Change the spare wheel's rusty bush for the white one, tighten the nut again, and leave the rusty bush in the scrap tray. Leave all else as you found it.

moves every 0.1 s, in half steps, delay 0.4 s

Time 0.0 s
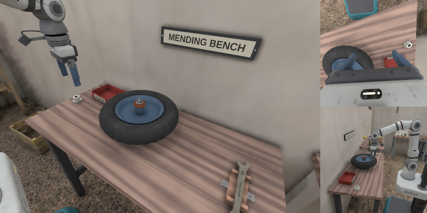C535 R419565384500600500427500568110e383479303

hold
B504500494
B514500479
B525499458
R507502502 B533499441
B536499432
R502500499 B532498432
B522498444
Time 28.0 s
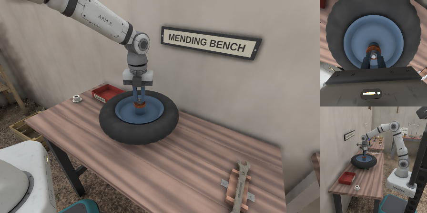C535 R484587385500600500600500498018e423487329

R502500499500388500500
R502500499500382500500
R502500499500378500500
R502498499500378500500
R503498500500378500500
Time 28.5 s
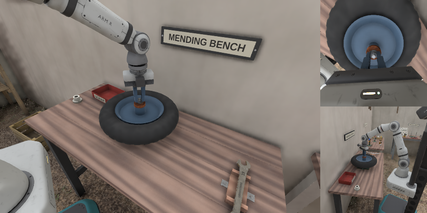C535 R484587385500600500593500538018e423487329

R503500500500378500500
R503500500500378500500
R503500500500378500500
R501500502500378500500
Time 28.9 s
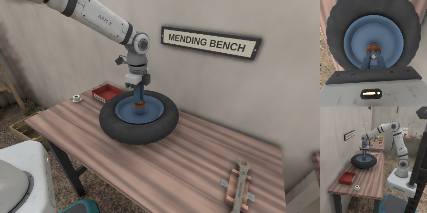C535 R484586385500600500529500596018e423487329

R501500502500378500500
R501500502500378500500
R501498502502378499500
R501498502502378499500
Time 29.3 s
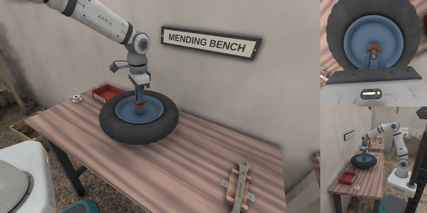C535 R484586385500600500444500583018e423487329

R501500502500378500500
R501500502500378500500
R501500502502378499500
R501500502502378499500
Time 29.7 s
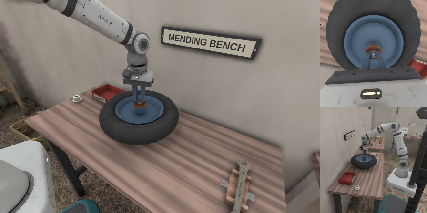C535 R484586385500600500400500509018e423487328

R501500502502378499500
R501500502502378499500
R500500500502380499500
R500500500502384499500
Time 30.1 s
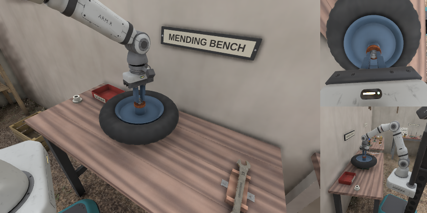C535 R484586385500600500430500428018e423487329

R500500500500396500500
R500500500500434500500
hold
hold
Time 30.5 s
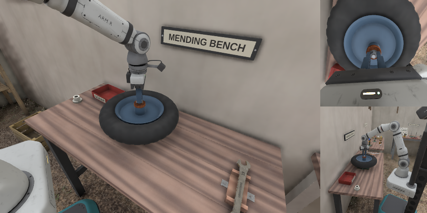C535 R484586385500600500511500401018e423487329

hold
R500500500502500499513
hold
R500500500500500500500
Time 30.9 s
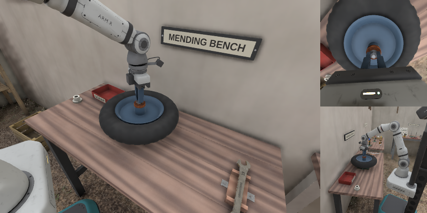C535 R484586385500600500548500412018e423487329

hold
hold
hold
R500498500500524500500
R500498500500566500500
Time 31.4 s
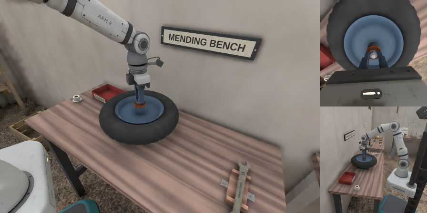C535 R484586385500600500548500412030e423487329

R500500500500598500500
R500500500500614500500
R500500500500620500500
R500500500500622500500
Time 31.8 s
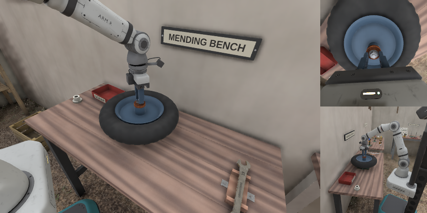C535 R484586385500600500537500407031e423487329

R500500500500622500500
R500500500500622500500
R500500500500622500500
R499500498500622500500
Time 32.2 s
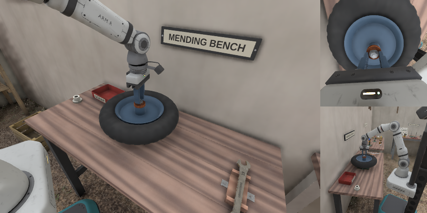C535 R484586385500600500456500410031e423487329

R499500498501622502500
R500498500501622502500
R500498500500622500500
R500500500500622500500
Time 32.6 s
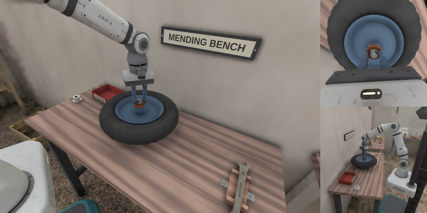C535 R484586385500600500403500478031e423487329

R500500500500622500500
R500500500500622500500
R500500500500622500500
R500500500501622502500
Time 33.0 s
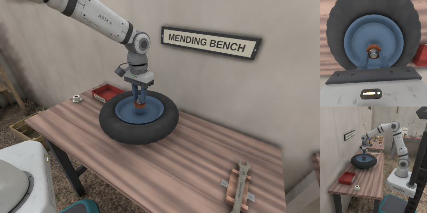C535 R484586385500600500421500562031e423487328

R500498500501622502500
R500500500500622500500
R500500500500622500500
R499500498500622500500
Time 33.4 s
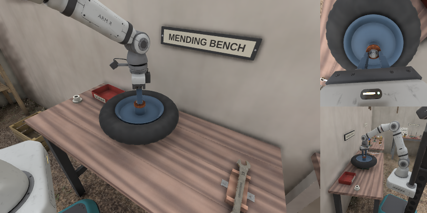C535 R484586385500600500499500600031e423487329

R499498498500618500500
R498498501500612500500
R500500500500586500469
R500500500500542500500
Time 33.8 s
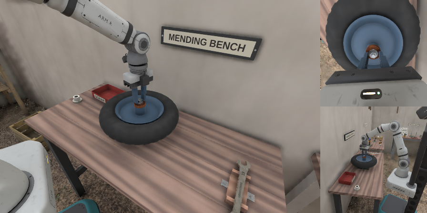C535 R484586385500600500577500564031e423487329

R500500500500512500500
hold
hold
hold
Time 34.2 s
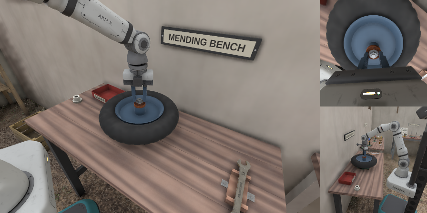C535 R484586385500600500600500499030e423487329

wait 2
R500500500500456500500
R500500500500410500500
R500500500500388500500
R500500500500382500500
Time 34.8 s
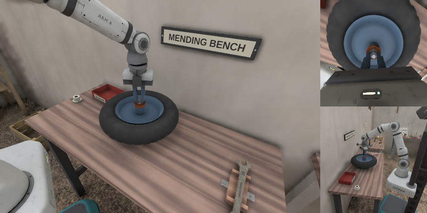C535 R484586385500600500600500498018e423487329

R500500500500378500500
R501500502500378500500
R501500502500378500500
R501500502500378500500
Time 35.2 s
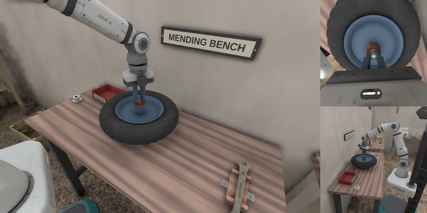C535 R484586385500600500582500557018e423487329

R501500502500378500500
R501500502500378500500
R501500502500378500500
R501500502502378499500
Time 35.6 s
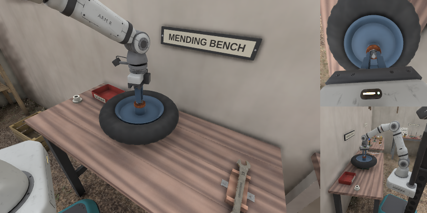C535 R484586385500600500507500600018e423487329

R501500502502378499500
R501500502500378500500
R501500502500378500500
R501500502502378499500
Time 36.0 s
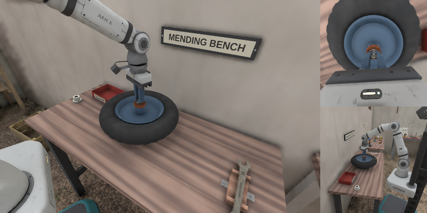C535 R484586385500600500427500569018e423487329

R501500502502378499500
R501500502502378499500
R501500502500378500500
R501500502500378500500
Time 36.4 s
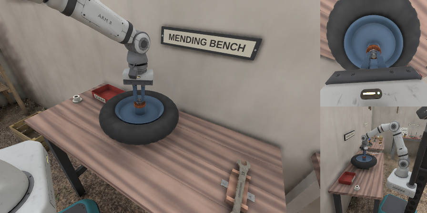C535 R484586385500600500401500487018e423487328

R501500502502378499500
R501500502502380499500
R500500500502384499500
R500500500502396499500
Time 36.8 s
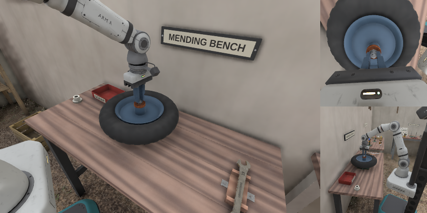C535 R484586385500600500448499415018e423487329

R500500500500434500500
hold
hold
hold
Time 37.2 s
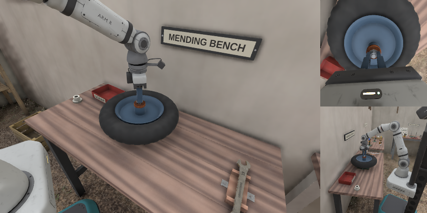C535 R484586385500600500530500405018e423486328

R500500500500500500513
hold
hold
hold
hold
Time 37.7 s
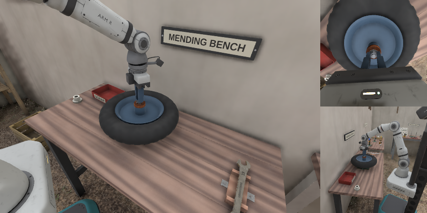C535 R484586385500600500548500412018e423486328

hold
R500500500500524500500
R500500500500566500500
R500500500500598500500
R500500500500614500500
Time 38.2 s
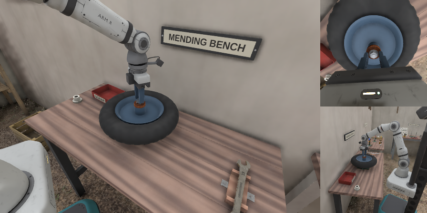C535 R484586385500600500548500412031e423487328

R500500500500620500500
R500498500500622500500
R500498500500622500500
R500500500500622500500
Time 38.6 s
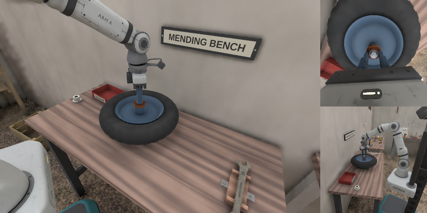C535 R484586385500600500509500400031e423487328

R500500500500622500500
R500500500500622500500
R500500500500622500500
R500500500500622500500
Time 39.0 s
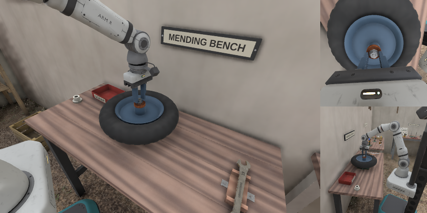C535 R484586385500600500429500430031e423486328

R500500500500622500500
R499498498501622502500
R499498498501622502500
R500500500500622500500
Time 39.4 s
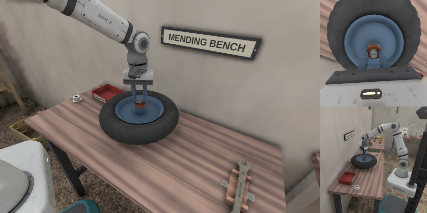C535 R484586385500600500401500511031e423486328

R500500500500622500500
R500500500500622500500
R500500500500622500500
R500500500500622500500
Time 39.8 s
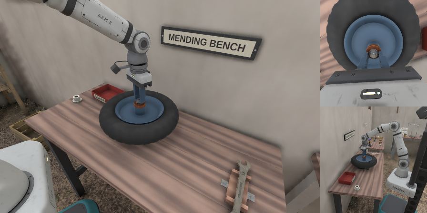C535 R484586385500600500446500584031e423486328

R500500500500622500500
R500498500501622502500
R500500500501618502500
R500500500500612500500
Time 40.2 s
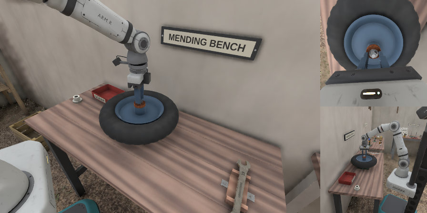C535 R484586385500600500531500595031e423486328

R500500500500586500469
R500500500500542500500
hold
hold
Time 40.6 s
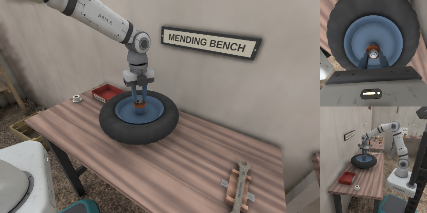C535 R484586385500600500593500536031e423487328

R500498500
hold
hold
hold
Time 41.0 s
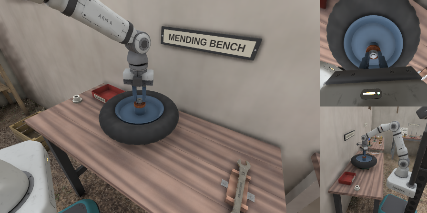C535 R484586385500600500600500498020e423487328

R500498500500458497500
R500498500500412497500
R500498500500388500500
R500498500500382500500
R500498500502378499500
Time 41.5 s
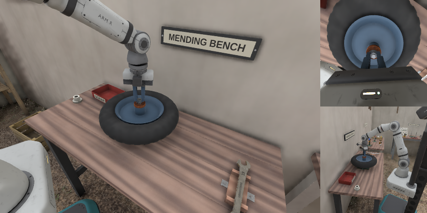C535 R484586385499600500600501498018e423487328

R503498500502378499500
R503498500500378500500
R501498502502378499500
R501498502502378499500
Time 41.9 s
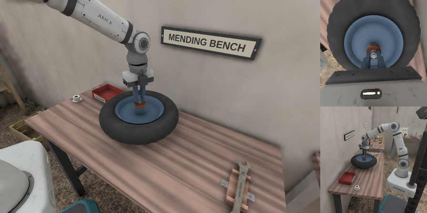C535 R484586385500600500576500565018e423486328

R501498502502378499500
R501498502502378499500
R501498502502378499500
R501498502502378499500
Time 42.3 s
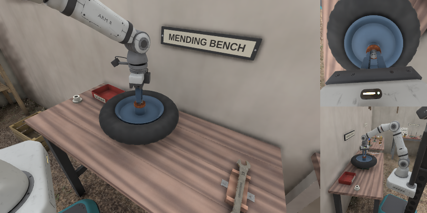C535 R484586385500600500496500600018e423486328

R501498502502378499500
R501498502502378499500
R501498502502378499500
R501498502502378499500
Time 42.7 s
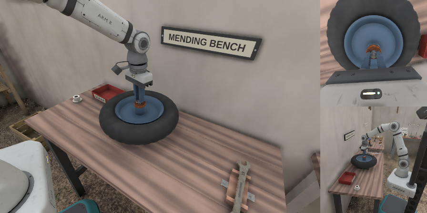C535 R484586385500600500420500560018e423486328

R501498502500378500500
R501498502500378500500
R501498502502378499500
R501498502500378500500
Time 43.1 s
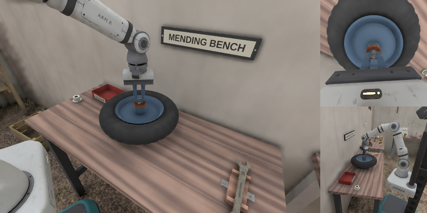C535 R484586385500600500403500476018e423486328

R500498500500378500500
R500498500502384499500
R500498500500396500500
R500498500500436500500
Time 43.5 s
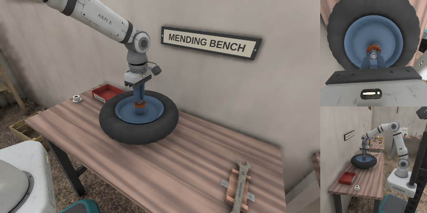C535 R484586385500600500458500409018e423486328

R500498500500476500500
R500498500500496500500
hold
R500498500500500500513
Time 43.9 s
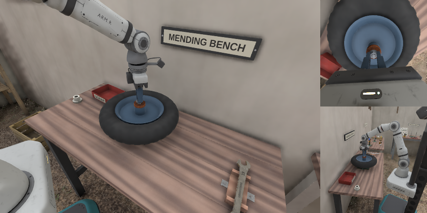C535 R484586385500600500539500408018e423486328

hold
hold
R500500500
R500500500500508500500
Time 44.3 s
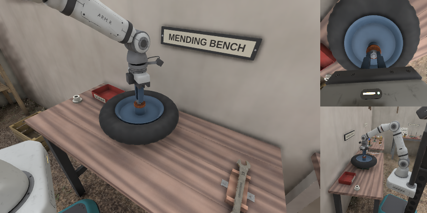C535 R484586385500600500548500412018e423486328

R500500500500544500500
R500500500500584500500
R500500500500608500500
R500500500500618500500
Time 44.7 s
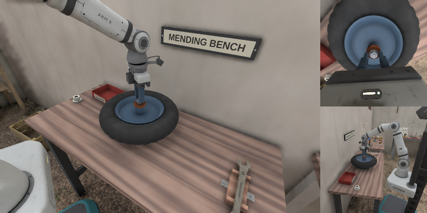C535 R484585385500600500548500413031e423486328

R499500498500622500500
R499500498500622500500
R500500500500622500500
R500500500500622500500
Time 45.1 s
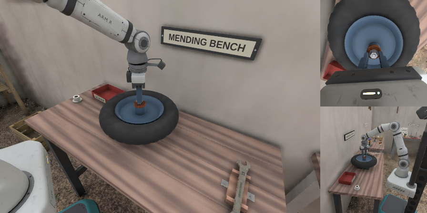C535 R484585385500600500499500400031e423486328

R500500500500622500500
R500498500500622500500
R500498500500622500500
R500500500500622500500
